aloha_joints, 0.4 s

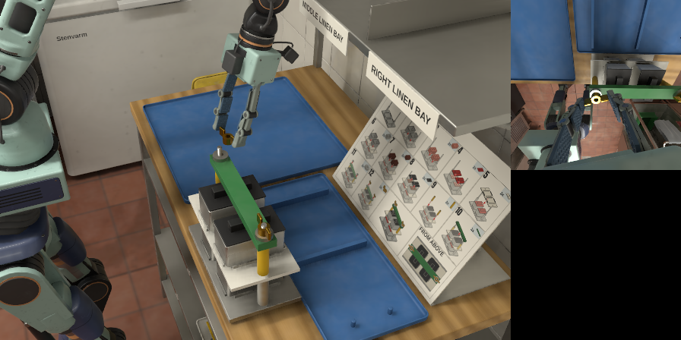R joints 24 24 3 91 -8 80 -34, 425 -190 264, -29 -2 -96, 26 -96 -6, 53. Torso joints 421. Base. Camera 102 -1122 970, 29 72 -64, 93 -37 0
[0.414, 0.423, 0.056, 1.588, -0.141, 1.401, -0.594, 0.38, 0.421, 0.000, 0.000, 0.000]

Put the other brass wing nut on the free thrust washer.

[0.429, 0.385, 0.052, 1.650, -0.135, 1.374, -0.611, 0.31, 0.421, 0.000, 0.000, 0.000]
